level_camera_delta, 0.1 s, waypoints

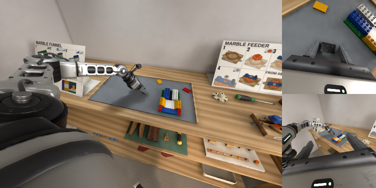R 380 104 15, -60 10 79, 80 -1 60, 110. L 18 412 540, 61 76 23, 36 0 -93, 63. Base. Head 43 40. Camera 1238, 0 64 76, 100 0 0

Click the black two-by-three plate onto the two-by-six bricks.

R500500500 L500499500500498500474 B500500500 E499500
